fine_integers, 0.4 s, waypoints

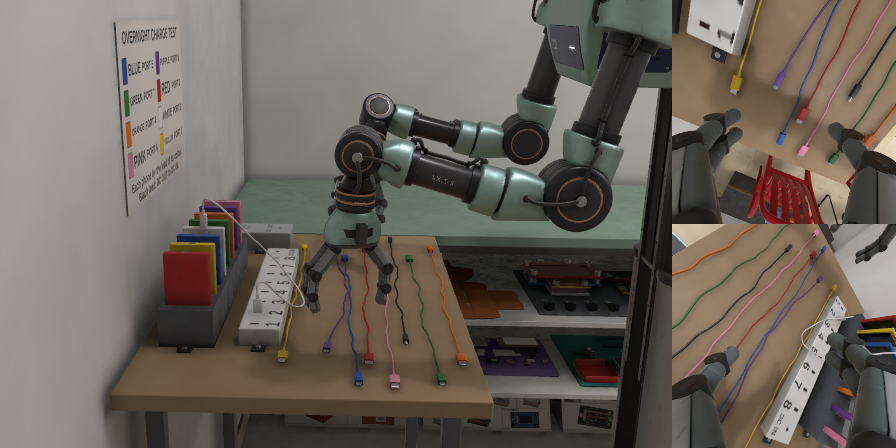R 477 -120 1009, 11 63 -77, 60 57 56, 97, tips 0 -60 146, 12 55 147, -12 55 147. L 480 244 968, 7 -3 -100, -91 -41 -5, 96, tips 0 58 146, 12 -55 147, -12 -55 147. Base. Camera 420 1338 1398, 7 -96 -27, -100 -7 1
47716,-11972,100899,-9702,-26769,-10227,9730,0,-5954,14601,1152,5499,14674,-1151,5473,14652,48019,24382,96776,-26273,17028,-1138,9633,0,5846,14572,1152,-5495,14690,-1151,-5499,14685,0,0,0

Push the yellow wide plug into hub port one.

50759,-11723,102055,-9403,-26475,-10563,6795,0,-4733,14571,1152,3575,14669,-1152,3503,14647,51607,24882,95343,-26235,16987,-1684,6913,0,4720,14526,1152,-3704,13722,-1151,-3631,13617,2,19,3
